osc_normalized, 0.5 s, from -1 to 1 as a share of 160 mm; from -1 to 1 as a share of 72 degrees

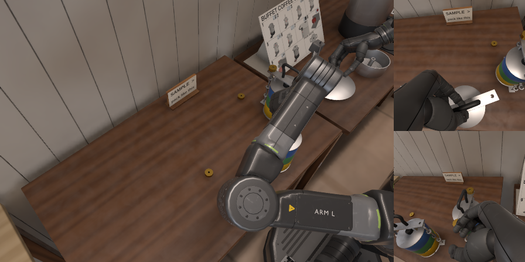R 359 -139 271, -17 74 -65, 98 7 -17, 20, tips 15 29 124, 21 65 125, 4 64 125, -12 65 121, -27 68 110. L 370 97 257, -25 -44 -86, -83 -35 43, 0, tips 15 -36 124, 16 -55 126, 7 -45 65, -10 -42 58, -22 -41 52. Base. Camera 181 647 883, 43 -40 -81, -70 -72 -1

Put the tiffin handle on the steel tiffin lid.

[0.000, 0.000, 0.000, 0.000, 0.000, 0.000, 0.57, 0.000, 0.000, 0.000, 0.000, 0.000, 0.000, 0.000, 0.000, 0.000, 0.000, 0.000, 0.000, 0.000, 0.000, 0.000, 0.004, 0.008, -0.073, 0.008, 0.008, -0.011, 0.99, 0.000, 0.000, 0.000, 0.000, 0.000, 0.000, 0.000, 0.000, 0.000, 0.000, 0.000, 0.000, 0.000, 0.000, 0.000, 0.000, 0.000, 0.000]
